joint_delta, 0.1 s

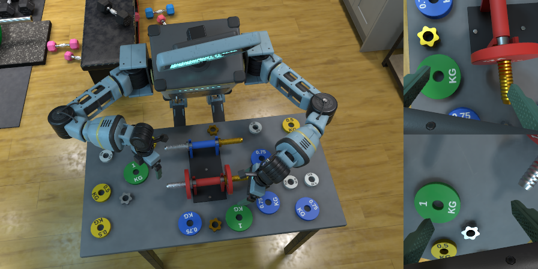R joints 125 56 -85 129 -90 97 -58, 422 -238 937, 12 -6 -99, 75 66 5, 110. L joints 126 37 -91 88 -66 75 -59, 559 116 942, -7 -44 -90, -95 29 -7, 110. Torso joints 360. Base. Camera 983 -60 2151, -49 3 -87, 12 99 -2

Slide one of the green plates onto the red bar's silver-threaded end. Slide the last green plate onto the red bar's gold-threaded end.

R487544496518511492550500 L522419464430454537497500 B500500500
